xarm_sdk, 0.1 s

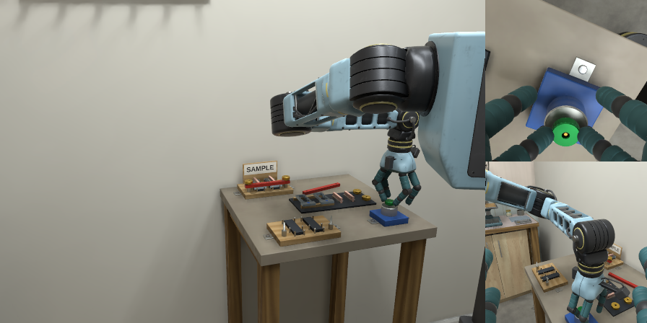R 337 -81 317, 7 100 -7, 100 -7 0, 112, tips 19 -66 131, 19 66 131, -19 66 131, -19 -66 131. L 406 110 59, 0 0 -100, -70 -71 0, 45, tips 19 31 131, 19 -31 131, -19 -18 129, -19 17 129. Base. Camera -623 359 468, 94 15 -29, 15 -99 -2
right.set_servo_cartesian([337.0, -80.6, 316.7, 178.9, -86.0, 87.1])
right.set_gripper_position(850)
right.move_thumb(18.6, -65.8, 131.2)
right.move_index(18.6, 65.7, 131.2)
right.move_middle(-18.6, 65.7, 131.2)
right.move_ring(-18.6, -65.7, 131.2)
left.set_servo_cartesian([405.9, 110.2, 59.3, -179.9, 0.1, -44.4])
left.set_gripper_position(346)
left.move_thumb(18.6, 31.0, 131.1)
left.move_index(18.6, -30.6, 131.2)
left.move_middle(-18.6, -17.8, 129.0)
left.move_ring(-18.6, 17.5, 129.2)
base.move(0.0, 0.0, 0.0)

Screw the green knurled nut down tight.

right.set_servo_cartesian([337.2, -80.5, 316.7, 178.2, -86.0, 87.9])
left.set_servo_cartesian([396.7, 105.1, 58.8, -179.9, 0.1, -81.9])
left.set_gripper_position(344)
left.move_thumb(18.6, 30.9, 131.1)
left.move_index(18.6, -31.2, 131.2)
left.move_middle(-18.6, -5.0, 124.2)
left.move_ring(-18.6, 5.6, 124.8)
